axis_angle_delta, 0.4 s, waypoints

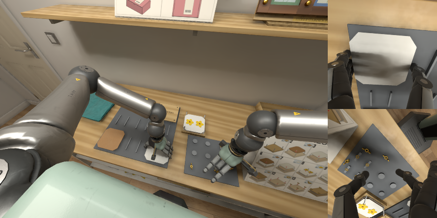R 389 -178 103, 1 -1 -100, -82 57 -1, 63, tips 0 -41 145, 23 102 129, 0 39 147, -23 101 131. L 377 145 21, 1 1 -100, -8 100 1, 126, tips 0 75 144, 23 -77 145, 0 -77 145, -23 -77 145. Base. Head 19 49. Camera 129 25 691, 62 21 -75, 32 -95 0

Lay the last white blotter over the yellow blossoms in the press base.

right position: 0.0 0.0 0.0; gripper: 6.3; thumb: 0.0 0.0 0.0; index: 0.0 0.0 0.1; middle: 0.0 0.0 0.0; ring: 0.0 0.3 -0.3
left position: 0.0 0.0 3.4; rotation: -1.00 0.04 0.03 0.5; gripper: 11.7; thumb: 0.0 -0.7 0.3; index: 0.0 0.3 0.1; middle: 0.0 0.4 0.2; ring: 0.0 0.3 0.2
base: 0.0 0.0 0.0
